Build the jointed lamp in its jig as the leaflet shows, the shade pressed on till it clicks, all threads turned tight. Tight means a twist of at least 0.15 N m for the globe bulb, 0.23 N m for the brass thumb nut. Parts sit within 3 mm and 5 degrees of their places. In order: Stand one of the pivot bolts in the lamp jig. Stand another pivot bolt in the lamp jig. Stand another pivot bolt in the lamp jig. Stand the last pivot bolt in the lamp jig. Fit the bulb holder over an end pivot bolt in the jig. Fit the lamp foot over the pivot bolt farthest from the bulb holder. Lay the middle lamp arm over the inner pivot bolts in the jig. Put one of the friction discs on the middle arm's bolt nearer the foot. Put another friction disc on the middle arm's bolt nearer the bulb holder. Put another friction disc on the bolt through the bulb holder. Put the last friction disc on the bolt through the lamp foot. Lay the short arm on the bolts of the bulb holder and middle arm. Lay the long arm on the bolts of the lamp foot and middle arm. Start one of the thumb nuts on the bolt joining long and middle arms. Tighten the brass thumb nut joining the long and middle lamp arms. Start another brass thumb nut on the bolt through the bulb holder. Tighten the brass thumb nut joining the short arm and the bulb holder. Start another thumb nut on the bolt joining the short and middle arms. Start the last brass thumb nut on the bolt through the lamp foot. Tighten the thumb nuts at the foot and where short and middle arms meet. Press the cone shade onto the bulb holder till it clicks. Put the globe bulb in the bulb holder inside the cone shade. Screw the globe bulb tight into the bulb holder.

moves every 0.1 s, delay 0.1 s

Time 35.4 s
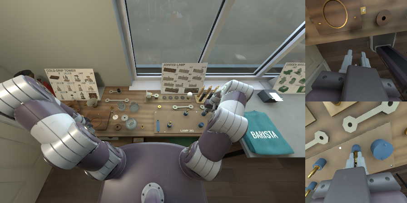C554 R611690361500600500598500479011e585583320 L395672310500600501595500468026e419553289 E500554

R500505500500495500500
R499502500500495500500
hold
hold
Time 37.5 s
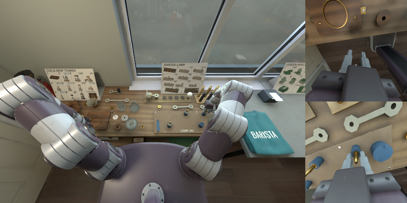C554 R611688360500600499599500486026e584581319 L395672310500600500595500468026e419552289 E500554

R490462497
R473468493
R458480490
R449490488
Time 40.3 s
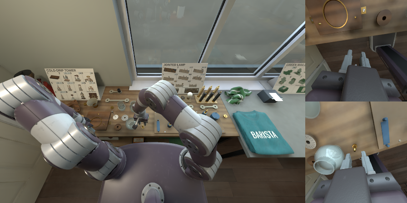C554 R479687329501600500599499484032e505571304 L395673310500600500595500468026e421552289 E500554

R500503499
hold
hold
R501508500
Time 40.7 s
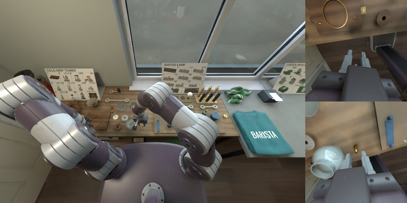C554 R478689329500600500599500484032e504572305 L395672310500600500595500468026e420552289 E500554

R501517500
R501523500
R501523499
R502519499
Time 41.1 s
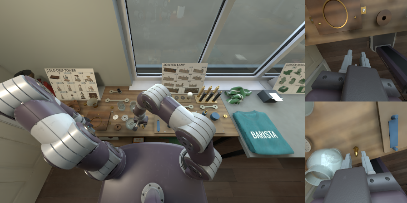C554 R478696330500600500599500484032e502579307 L395672310500600500595500468026e420552289 E500554

R502514499
R501507499
hold
hold
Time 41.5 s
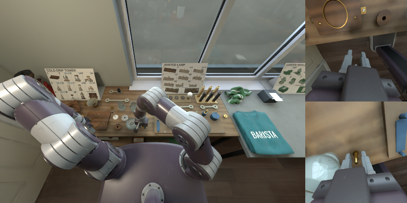C554 R479702329500600500599500484032e501582308 L395673310500600500595500468026e420552289 E500554

R501499499501500500468
hold
hold
hold
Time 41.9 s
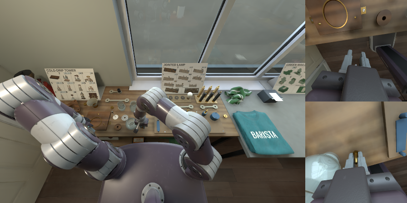C554 R479702329500600501599500484011e501582308 L395673310500600500595500468026e420552289 E500554

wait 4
R501499500
hold
hold
R501499499
hold
R501497499
R501490499
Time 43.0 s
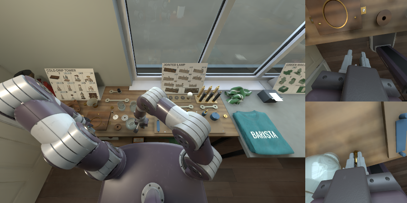C554 R479702330500600501599500484011e501582308 L395673310500600500595500468026e420552289 E500554

R503481499
R511469499
R521461499
R533463500
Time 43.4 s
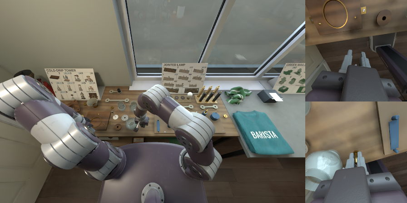C554 R482692330500600501599501484011e507571305 L395673310500600500595500468026e420552289 E500554

R543469501
R549476501
R552482500
R554487500
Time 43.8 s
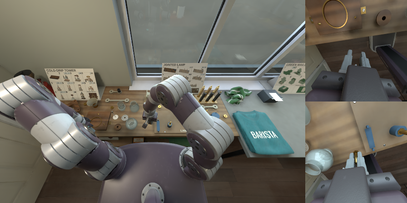C554 R499680330499600501599501484011e521560303 L395672310500600500595500468026e420552289 E500554

R556490500
R557492500
R557494501
R556496501
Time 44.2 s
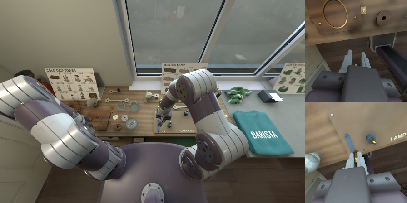C554 R523676331499600501599501484011e535556303 L395673310500600500595500468026e420553289 E500554

R556497500
R557498500
R557499500
R557500500
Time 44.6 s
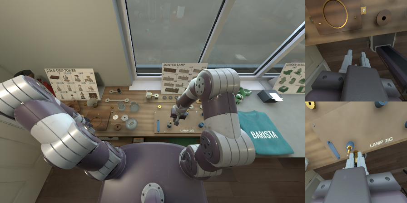C554 R546675332499600501599502484011e549554303 L395672310500600500595500468026e420553289 E500554

R557500500
R557500500
R556501500
R556504501
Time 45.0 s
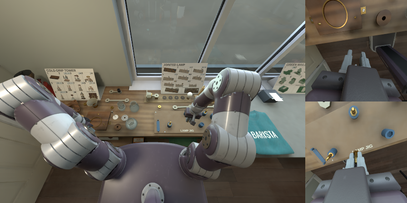C554 R569675333499600501599501484011e562556303 L395672310500600500595500468026e420553289 E500554

R555508500
R552513500
R545518500500501499500
R530520500
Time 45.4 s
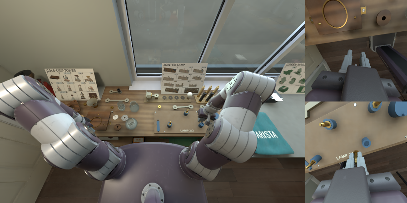C554 R591679334499600501599501484011e575563305 L395672310500600501595500468026e419553289 E500554

R515518499
R505510499
R501503499
R500500499500500499500
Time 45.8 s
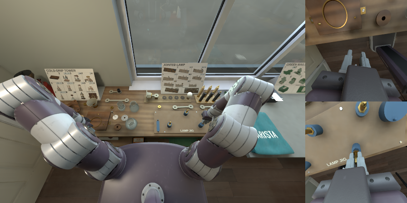C554 R597685334500600501599501483011e579567307 L395672310500600500595500468026e419553289 E500554

hold
R500499499
hold
hold
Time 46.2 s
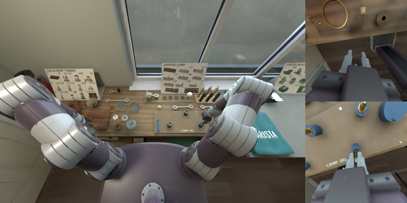C554 R597685334500600501599500483011e579567307 L395672310500600500595500468026e419553289 E500554

hold
R499499499
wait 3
R500501499
R500503499
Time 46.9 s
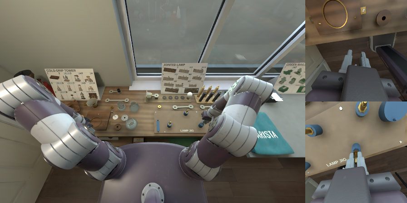C554 R597686334500600501599500483011e579567307 L395672310500600500595500468026e420553289 E500554

R501504498500499501500
R501504498
R500505499
R500505499
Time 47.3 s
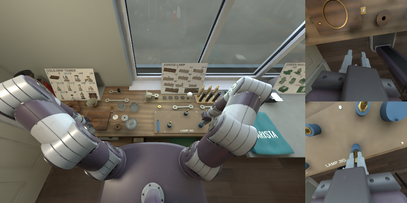C554 R597688334499600501599501484011e580569308 L395672310500600500595500468026e419553289 E500554

R500505499
R500505499
R500504499500499500500
R500503499500498500500
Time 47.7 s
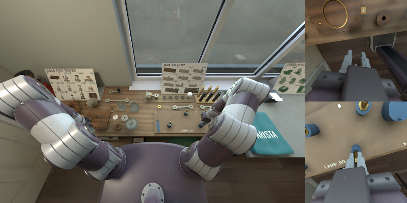C554 R597690333499600500599501485011e580570309 L395672310500600500595500468026e419553289 E500554

R500503499500496500500
R500503499500494500500
R500502499500495500500
hold
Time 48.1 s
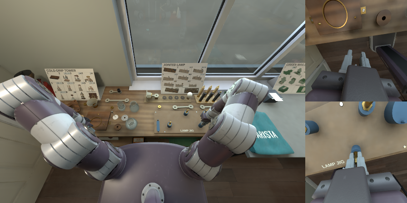C554 R597691334500600500600501491011e581571310 L395672310500600501595500468026e420553289 E500554

hold
R501500500500500500500
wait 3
R500499499
hold
hold
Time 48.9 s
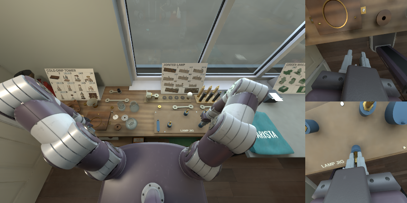C554 R597691333500600500600500491011e581571310 L395672310500600500595500468026e420552289 E500554

hold
R500499499500500500515
hold
R500500499
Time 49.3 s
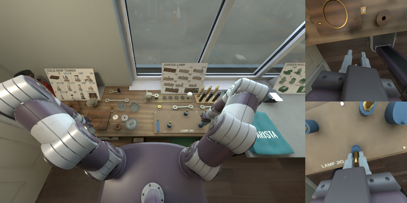C554 R597691333500600500600500491026e581571310 L395672310500600500595500468026e419553289 E500554

hold
L500499499500500500524
R500495500 L501499505
R500488500 L502499514502499500500
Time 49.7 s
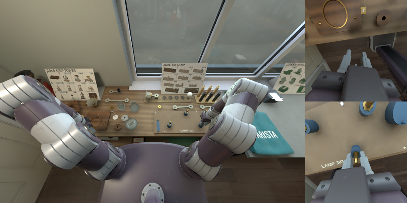C554 R597691334500600500600500491026e580571309 L395672311500600500595500468050e420553289 E500554

R500476499 L504500526504499499500
R502462500 L506500538506499498500
R509458502 L507499548508498497500
R519462505 L508498553509498497500
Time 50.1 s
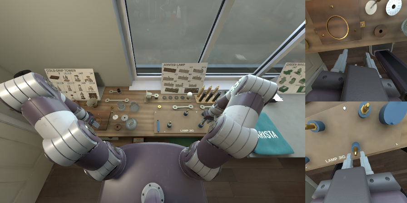C554 R599677334500600501600500492026e577561304 L397673326502600508596500471050e421555296 E500554

R523475506 L508498555509498497500
R521491505 L509498556509498497500
R513500503 L509498556509498497500
R506501501 L508498555510499498500
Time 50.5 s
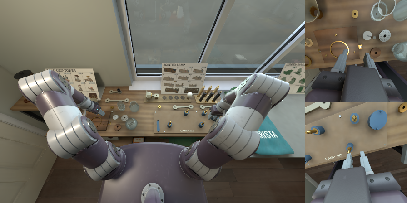C554 R606671336499600500600501492026e579560302 L401672350505598519596500473050e421560304 E500554

R501499499 L507498555510498498500
L507497555509498498500
L507498555509498498500
L508499555510498498500
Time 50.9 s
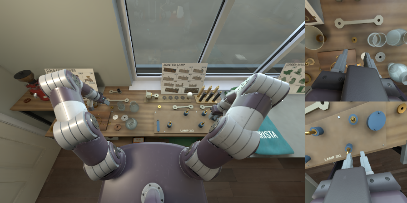C554 R607671336500600500600501492026e580560302 L404672374507595530597500476050e423566314 E500554

L508500555510498497500
L507500555510498498500
L507503555510498498500
L508505555510498498500
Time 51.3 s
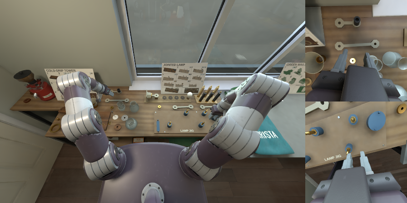C554 R607671336500600500600501492026e579560302 L407674397509590542598500479050e424577323 E500554

L507509554510498498500
L507513552509498499500
L506520547509498499500
L505526539509498498500
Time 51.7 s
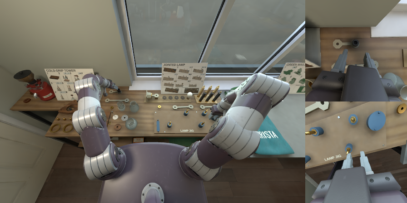C554 R607671336500600500600501492026e579560302 L410680419510585552598500482050e425594332 E500554

L503527527508498498500
L501522514507499499500
L500513505
L499504500
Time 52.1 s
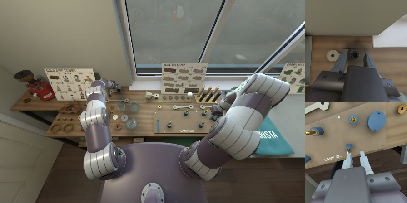C554 R607671336500600500600501492026e580560302 L411690426511580559599500483050e425608335 E500554

hold
hold
hold
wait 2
L499499499
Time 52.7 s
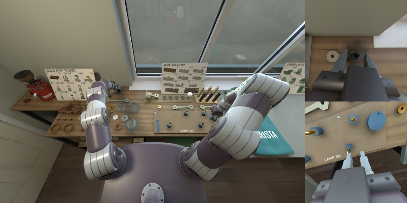C554 R607671336499600500600501492026e580560302 L411690426510580560599500483050e425608335 E500554

hold
hold
L500500498
L500506499
L501513500501499500500
